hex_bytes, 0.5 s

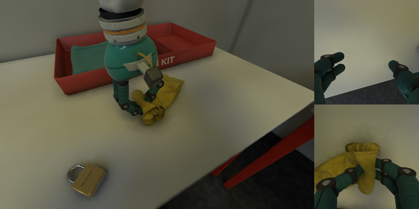R -32 208 211, 8 100 6, -83 10 -55, 8, tips 0 -12 144, 12 13 146, -12 13 146. L -371 59 20, -2 98 18, 99 -1 15, 78, tips 0 48 146, 12 -47 147, -12 -47 147. Base. Head -40 45. Camera 1046, 0 71 71, 100 0 0

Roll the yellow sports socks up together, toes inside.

7E978B7C5499827711FFF80080080080080080080080080080080080080080080060D800800800800800800800800800800800800800800
